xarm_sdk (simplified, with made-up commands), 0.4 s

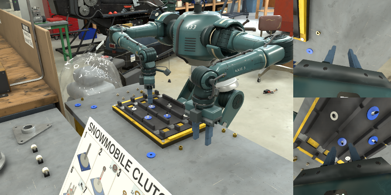R 368 63 73, 0 1 -100, 52 85 1, 39. L 443 489 102, 0 1 -100, -12 99 1, 39. Base. Camera 979 1039 585, -48 -78 -40, -84 54 -5
right.set_servo_cartesian([368.1, 62.8, 73.0, 179.7, 0.0, 148.3])
right.set_gripper_position(305)
left.set_servo_cartesian([443.1, 488.9, 102.4, 179.7, 0.2, -173.0])
left.set_gripper_position(301)
base.move(0.0, 0.0, 0.0)

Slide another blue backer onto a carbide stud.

right.set_servo_cartesian([422.6, -0.3, 80.3, 179.9, -0.1, 149.7])
right.set_gripper_position(344)
left.set_servo_cartesian([442.9, 488.6, 102.4, 179.7, 0.2, -173.0])
